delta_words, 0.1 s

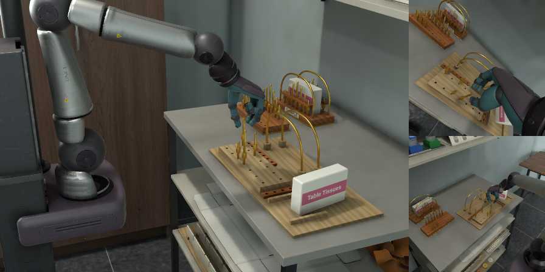R 102 516 1258, 1 100 0, 89 -1 46, 20, tips 15 30 125, 24 65 125, 6 64 125, -10 40 66, -22 39 60. Base. Camera 668, 0 41 91, 100 0 0

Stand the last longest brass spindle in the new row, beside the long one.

R down 5 tipaway 0 close 1t500499500i500501500m500500500r500500500l500500500
